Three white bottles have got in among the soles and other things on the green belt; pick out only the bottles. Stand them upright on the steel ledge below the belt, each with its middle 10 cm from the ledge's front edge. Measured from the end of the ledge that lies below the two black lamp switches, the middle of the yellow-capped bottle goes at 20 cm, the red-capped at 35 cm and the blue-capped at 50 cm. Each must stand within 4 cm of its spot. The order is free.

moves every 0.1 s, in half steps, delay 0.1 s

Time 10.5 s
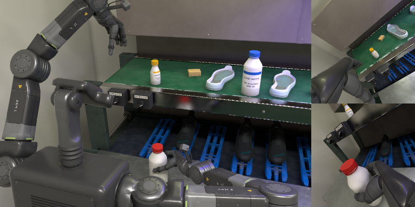C527 R494693491412543521523500597063t514507624i521585625m504586625r487585622l473582609e571652394 L460584529500600500468500405096t515512623i521394624m504394625r487393622l472396602e394584482

hold
R497498500
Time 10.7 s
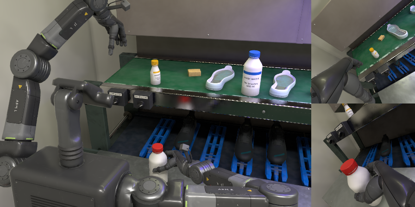C527 R494693491412543521523500597063t515507624i521585625m504586625r487585622l473582609e571652394 L460584529500600500468500405096t515512623i521394624m504394625r487393622l472396602e394584482

hold
hold
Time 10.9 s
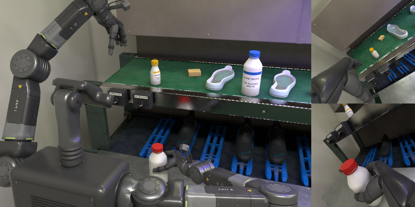C527 R494693492412543521523500597063t515507624i521585625m504586625r487585622l473582609e571652395 L460584529500600500468500405096t515512623i521394624m504394625r487393622l472396602e394584482

Rt502526497i500487499m501493499r501496499 Lt500498501i500502501m500503500r500503500l500502501
R497496500t500509500i500495500m500497500r500499500 Lt500492501i500508501m500508500r500509500l500506503
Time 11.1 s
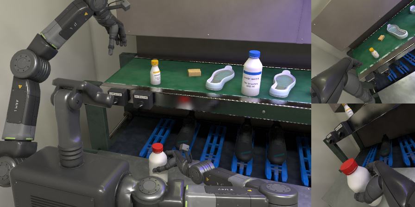C527 R494693492412543521523500597063t515507624i521585625m504586625r487585622l473582609e571652395 L460584529500600500468500405096t515512623i521394624m504394625r487393622l472396602e394584482

Rt500499500i500501500m500501500r500501500l500501500 Lt500489501i500511501m500512500r500512500l500508504
R497494500t500499500r500502500l500502500 Lt500493500i500511500m500511500r500511500
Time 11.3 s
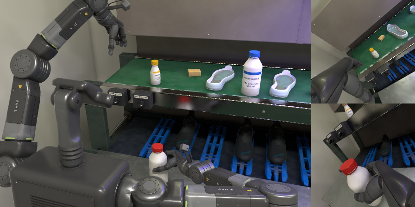C527 R494693492412543521523500597064t515507624i521585625m504586625r487585622l473582609e571652395 L460584529500600500468500405096t515509624i521397625m504397625r488397622l472398603e394584482

R498492499t500499500i500502500m500502500r500502500l500503500 Lt500495500i500504500m500505500r500505500l500504502
R503492497t500499500i500503500m500503500r500503500l500503500 Lt500496500r500503500l501503502
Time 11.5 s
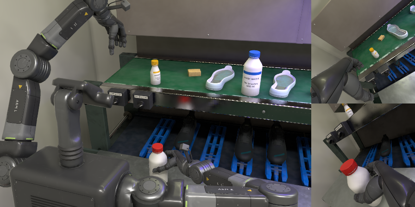C527 R494692492412543521523500597067t515505624i521586625m504587625r487586622l473582609e571652395 L460584529500600500468500405082t515502624i521406625m504405625r488405622l472403606e394584482

R510492495t501495500i500506500m500506500r500506500l500506500 Lt500486501i500505501m500503500
R518490494t501490500i500510500m500511500r500511500l500510498e498498480 Lt500495501i500502500m500501500
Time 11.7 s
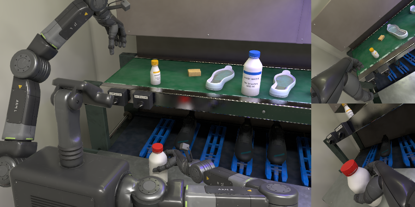C527 R495692492412543521523500597069t515504624i521587625m504588625r487587622l472585609e571652394 L460584529500600500468500405079t515500624i521406625m504406625r488407622l472404607e394584482

R521488494t501487499i500511500m500515500r500511500l500513496 Lt500490500i500506500m500504500
R521486494t500487498i500513499m500513500r500511500l500512495 Lt500506499i500498499m499500500
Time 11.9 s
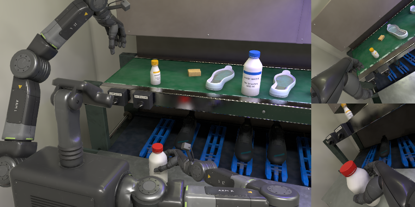C527 R497691491412543521523500597078t515500624i521592625m504593625r487593622l472590609e571652392 L460584529500600500468500405069t515493625i521410626m504408625r488407622l473408608e394584482

R537476490t500493499r500507500l500510495 Lt500505499m500499500
R563458488i500505499r500507500l500506497 Li500497500m500499500
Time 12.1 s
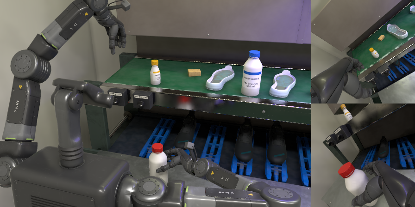C527 R499690491412543521523500597096t516491624i521601625m504603625r487600622l472598606e571653390 L460584529500600500468500405066t515491625i521411626m504409625r488408622l473408608e395584482

R575436495500504500500
R566416511502506501500
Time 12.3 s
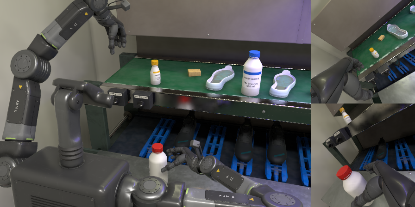C527 R505687490412543521523500597096t515487623i521606624m504606625r487604622l472602603e570653384 L460584529500600500468500405074t515497624i521408625m504408625r488408622l473408608e394584482

R551406530500508500500
R539400544500508500500
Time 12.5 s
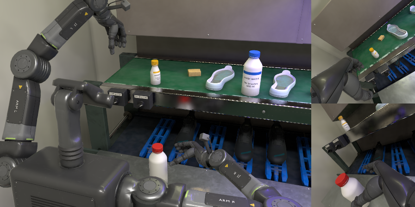C527 R513679491412542523525500597096t515488623i521606624m504606625r487607622l472604603e569653381 L460584529500600500468500405074t515498624i521408626m504408625r488408622l473408608e394584482

R535400548500510500500 L502512510496496492500
R537400547502514501500 L512534520494488479500
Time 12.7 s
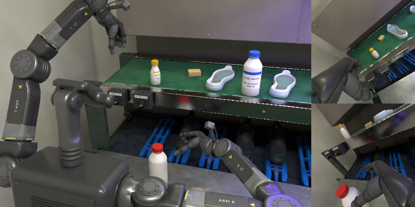C527 R517669495413543525528500596096t515488623i521606624m504606625r487607622l472604602e569652383 L460584529500600500468500405074t515498624i521408626m504408625r488408622l473408608e394584482

R542404543500516500500 L518550531492482472500
R547404540500518500500 L517554535493480468500
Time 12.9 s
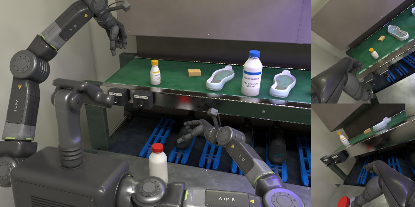C527 R521659500414542529532500595096t515488623i521606624m504606625r487607622l472604602e570650386 L461587531506600498472500404074t515498624i521408626m504408625r488408622l473408608e392586485

R557406535500520500500e504476527 L516550534494480466500
R564410530502522501500e502476523 L514546533494480466500
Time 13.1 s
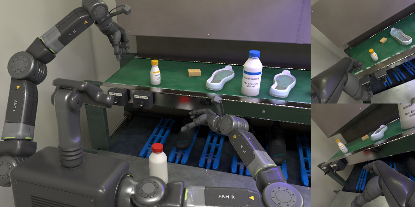C527 R526650504416542534538500593096t515488623i521606624m504606625r487607622l472604602e571648390 L464593535517599496478500402074t515498624i521408626m504408625r488408622l473408608e388588489

R572412524503522500500e499476520 L511542533494478466500
R575422519502524501500e499480517 L507542535496478465500
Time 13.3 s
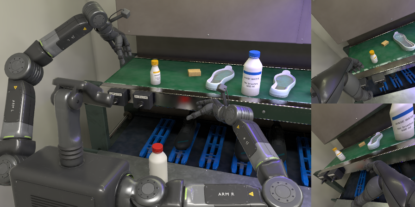C527 R533640508419542540545500589096t515488623i521606624m504606625r487607622l472604602e571646392 L466598538528596496485500401074t515498624i521408626m504408625r488408622l473408608e383591492

R584426516502528501500e500480513 L504538535497480466500
R585432511502528501500 L503534534499480467500
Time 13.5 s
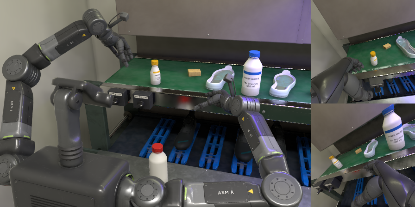C527 R541633510422541547552500586096t515488623i521606624m504606625r487607622l472604602e571643394 L468602542540592497493500400074t515498624i521408626m504408625r488408622l473408608e379594495

R593434505501530498500 L499528536500480466500
R597442500500532500500 L494526535503480466500
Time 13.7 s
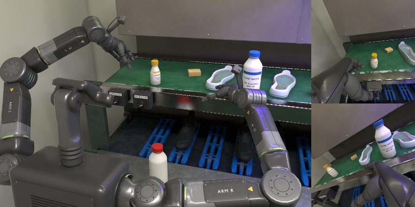C527 R550626512427541555560500580096t515488623i521606624m504606625r487607622l472604602e571642395 L469606546550587500500500400074t515498624i521408626m504408625r488408622l473408608e375596497

R598446496502532501500 L490522536503480466500
R599452495502532501500 L487518534504480467500
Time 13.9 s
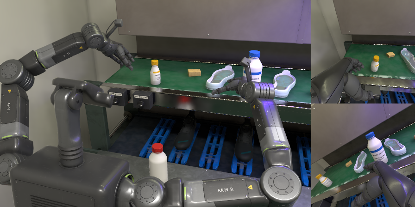C527 R561620513433541562568500573096t515488623i521606624m504606625r487607622l472604602e571640396 L469609550560580504507500400074t515498624i521408626m504408625r488408622l473408608e371599498

R601456491501534498500 L487516537504478467500
R600460490501534498500e496480507 L490514536507480467500
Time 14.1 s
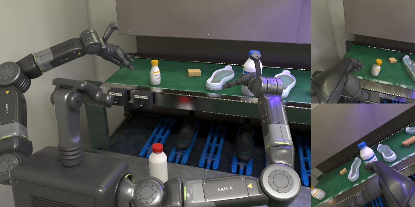C527 R571615513440540569576500565096t515488623i521606624m504606625r487607622l472604602e570639397 L468610554568572510514500401074t515498624i521408626m504408625r488408622l473408608e367601499

R602464494502534501500 L496518541507480467500
R601466501502534501500 L505524544509480468500e498516512
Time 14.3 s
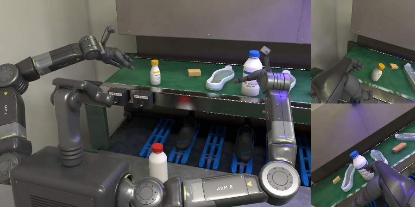C527 R582611512449540576583500556096t515488623i521606624m504606625r487607622l472604602e570637398 L468612558575564517522500402074t515498624i521408626m504408625r488408622l473408608e365603500

R580478520501530498500 L520530541508482472500e517514514
R552494541501524498500 L536532535507488480500e534514518
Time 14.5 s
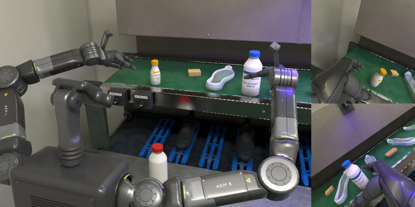C527 R593608513457539581589501546096t515488623i521606624m504606625r487607622l472604602e570635400 L469614563580555524528500404074t515498624i521408626m504408625r488408622l473408608e364605501

R520506541500514500500 L533526523502492488500
R505502522 L517510511
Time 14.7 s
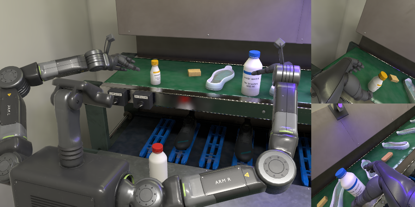C527 R600607516465539585592500538096t515488623i521606624m504606625r487607622l472604602e569633405 L472617567583548529533500406074t515498624i521408626m504408625r488408622l473408608e367607503

R497496503501502498500 L500500500
L495494496501500498500
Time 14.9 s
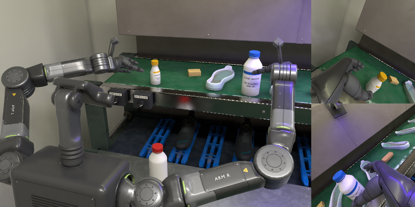C527 R601608520467540586593501536096t515488623i521606624m504606625r487607622l472604602e569632407 L475619569583546530534500406074t515498624i521408626m504408625r488408622l473408608e370607504

hold
hold
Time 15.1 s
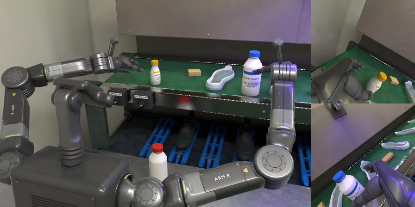C527 R601608519467539586593500536096t515488623i521606624m504606625r487607622l472604602e569632407 L475619568584546531534500406074t515498624i521408626m504408625r488408622l473408608e369607504

R497500500
hold
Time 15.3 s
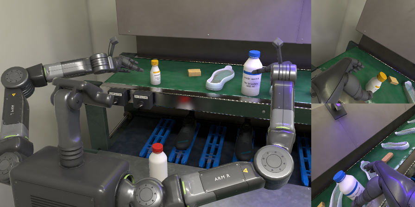C527 R601608519467539586593500536096t515488623i521606624m504606625r487607622l472604602e569632407 L475619569584545530534500406074t515498624i521408626m504408625r488408622l473408608e369607504

L494496498
hold
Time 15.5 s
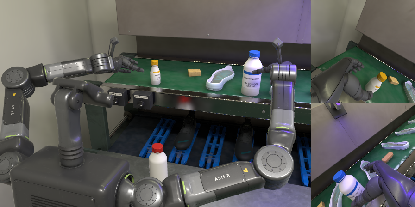C527 R601608520467539586593500536096t515488623i521606624m504606625r487607622l472604602e569632407 L475619569584546530534500406074t515498624i521408626m504408625r488408622l473408608e370607504

L494496498
hold
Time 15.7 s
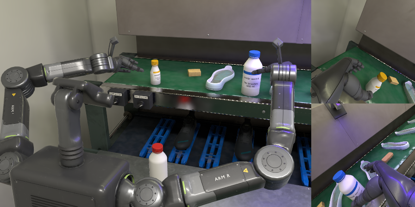C527 R601608519467539586593500536096t515488623i521606624m504606625r487607622l472604602e569632406 L475618569584546531534500406074t515498624i521408626m504408625r488408622l473408608e369607504

hold
R487510525 L522512505
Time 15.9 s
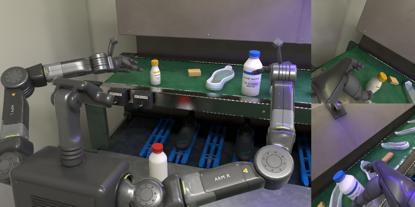C527 R601608519467539586593500536096t515488623i521606624m504606625r487607622l472604602e569632406 L475618569584546530534500406074t515498624i521408626m504408625r488408622l473408608e369607504

R477524552 L548526514
R470536576 L567538523
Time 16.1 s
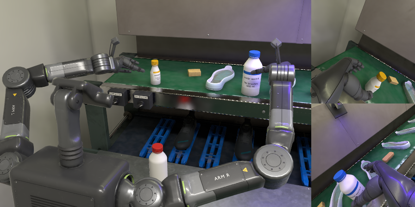C527 R599609522467539586593500536096t515488623i521606624m504606625r487607622l472604602e569632407 L477620569584545530534500406074t515498624i521408626m504408625r488408622l473408608e370608505

R470536579 L570538525
R470530569 L561532518
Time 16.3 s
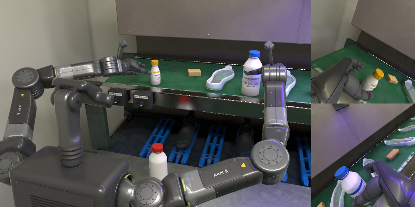C527 R597614531467539586593500536096t515488623i521606624m504606625r487607622l472604602e568632412 L485624572584546530534500406074t515498624i521408626m504408625r488408622l473408608e377609507

R477520549 L543522511
R485508524 L520508504
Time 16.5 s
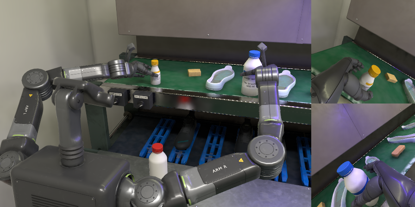C527 R595617538467539586593500536096t515488623i521606624m504606625r487607622l472604602e568631417 L491628574584546530534500406074t515498624i521408626m504408625r488408622l473408608e384611508

hold
hold
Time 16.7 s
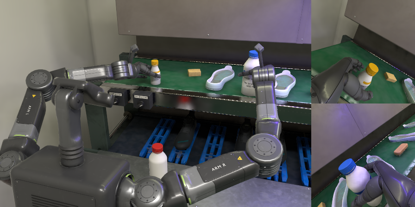C527 R594618540467539586593500536096t515488623i521606624m504606625r487607622l472604602e567631419 L493629575584546530534500406074t515498624i521408626m504408625r488408622l473408608e388612509

L497498497
hold
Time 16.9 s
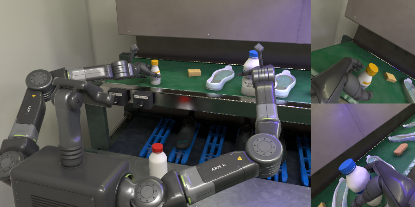C527 R593618539467539586593500536096t515488623i521606624m504606625r487607622l472604602e567631419 L493628575584546530534500406074t515498624i521408626m504408625r488408622l473408608e388612509

Rt500509501i500495501m500495500r500495500l500497502 Lt500493500i500504500m500505500r500505500l499505501
hold
Rt500508501i500495501m500495500l500497502 Li500504500m500505500r500505500l499505501
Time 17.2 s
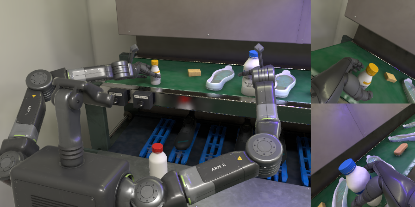C527 R594618540467539586593500536096t515489623i521605625m504605625r487606622l472604603e567631419 L493629575584546530534500406073t515497624i521409626m504409625r488408622l473409609e388613509

Rt500506500i500494500m500495500r500496500l500497502 Lt500495500i500504500m500505500r500505500l500500499
Rt500506500m500495500r500496500l500496502 Lt500495500i500504500m500505500r500505500
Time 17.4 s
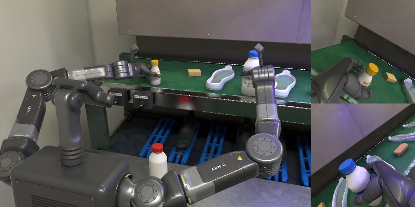C527 R593618540467539586593500536089t515497624i521601625m504601625r487602622l472601604e567631419 L493629575584546530534500406064t515492624i521412626m504413625r488412622l473416611e388613509

Ri500495500m500495500r500496500l500496502 Lt500495500i500504500m500505500r500505500l499497498
Rt499506500i500495500m500495500r500496500 Lt500496500i500504500m500505500r500505500l499497498
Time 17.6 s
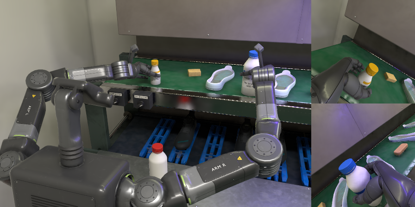C527 R593618540467539586593500536082t516500624i521596625m504598625r487600622l472599605e567631419 L493629575584546530534500406059t515489624i521414626m504416625r488415622l474417611e388612509

Rt499507500i500495500m500495500r500496500l500497501 Lt500496500i500504500m500505500r500505500l499497498
Rt500507500i500495500m500495500r500496500l500496502 Lt500496500i500505500m500505500r500505500l499492498
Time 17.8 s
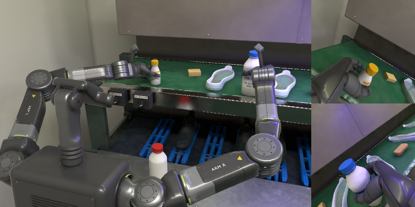C527 R593618540467539586593500536077t515503624i521594625m504595625r487597622l472597606e567631419 L493629575584546530534500406054t515486624i521417626m504419625r488418622l473417611e388612509

Rt500501500i500495500m500495500r500496500l500497501 Lt500496500i500505500m500505500r500505500
Ri500495500m500495500r500496500l500496502 Lt500496500i500505500m500505500r500505500
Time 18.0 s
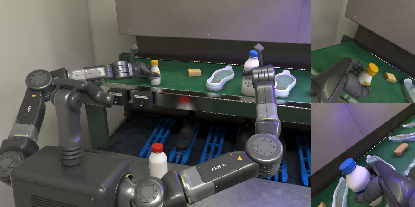C527 R593618540467539586593500536071t515506624i521590625m504592625r487595622l472595607e567631419 L493629575584546530534500406049t515484624i521419626m504422625r488421622l473417611e388612509

Ri500495500m500495500r500496500l500491502 Li500505500m500505500r500505500
Ri500495500m500495500r500496500l500491501 Lt500502500i500505500m500505500r500505500
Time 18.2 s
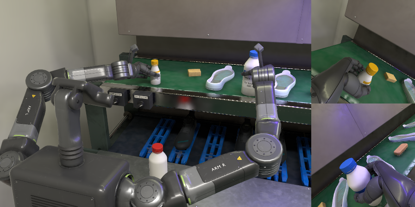C527 R593618539467539586593500536069t515505624i521587625m504589625r487592622l472593608e567631419 L493629575584546530534500406044t515483624i521423626m504425625r488424622l472410609e388612509

Ri500495500m500495500r500496500 Li500506500m500500499r500505500
Ri500501500m500499500r500495500l500496500 Li500506500m500499500r500505500
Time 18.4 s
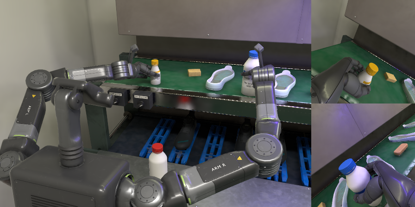C527 R593618540467539586593500536067t515503624i521585625m504587625r487590622l472585610e567631419 L493629575584546530534500406042t515483624i521426626m504426626r488427622l472410609e388612509

Rt500514500i500495500m500498500r500492500l500499500 Li500506500r500505500
Rt501527498i500489499m500495499 Lt500493499i500503499m500503500r500501500
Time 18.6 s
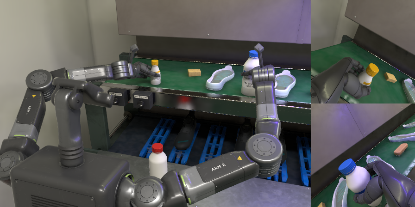C527 R594618540467539586593500536067t515503624i521585625m504585625r487587622l472583609e567631419 L493629575584546531534500406043t515485624i521428626m504426625r488430622l472410609e388612509

Rt502536495i500482498m500491498r500496500 Lt501479497i500507498m500507499r500502499l500501500
Rt502534495 Lt502468492i500513496m500509497r500504499
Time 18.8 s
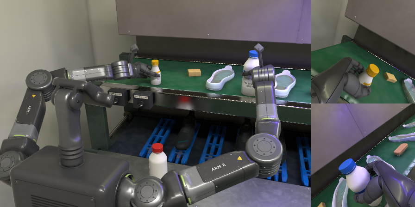C527 R593618540467539586593500536065t515505624i521585625m504586625r487585622l472582609e567631419 L493629575584546531534500406043t515486624i521430626m504426626r488431622l472410609e388612509

Rt502535495i500481498m500489499r501496499l500498500 Lt502468492i499515496m500508498l500501500
R496484499 L497486497t502469491i499518495m500510497l500502501
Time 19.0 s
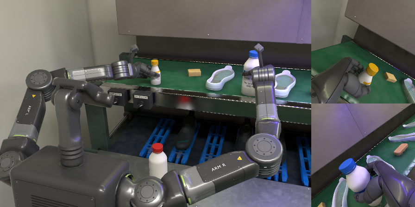C527 R593618540467539586593500536064t515506624i521584625m504585625r487585622l472583609e567631419 L493629575584546530534500406038t516482624i521429625m504428625r487430622l472411609e388612509

R496464499 L497466497l500503501
R497440497r500495500 L497444497t500477495i500514497m501508498l500502500
